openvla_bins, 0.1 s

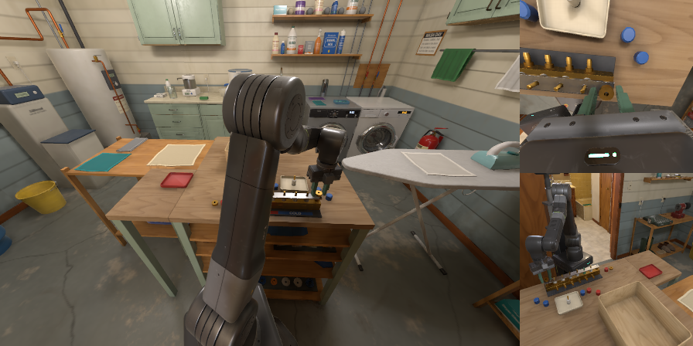R 234 77 688, 0 81 58, 99 -8 11, 35. Base. Camera 1415, 0 -81 -58

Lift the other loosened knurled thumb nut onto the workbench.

128 128 128 128 128 128 0 128 128 128
